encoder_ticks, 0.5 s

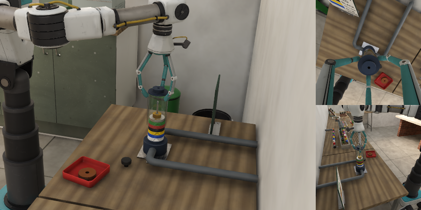R joints 95 29 -87 75 -88 95 -41, 602 -88 220, -1 0 -100, -5 -100 0, 62, tips 0 -36 199, 33 20 199, -32 19 199. Torso joints 389. Base. Camera 918 -1272 739, -23 88 -41, 96 28 5
3126,2379,1053,2898,1046,3133,1579,62,0,-36,199,33,20,199,-32,19,199,389,0,0,2048

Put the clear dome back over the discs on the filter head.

3088,2383,1041,2905,1022,3093,1580,47,0,-21,196,8,8,193,-7,7,193,389,0,0,2048
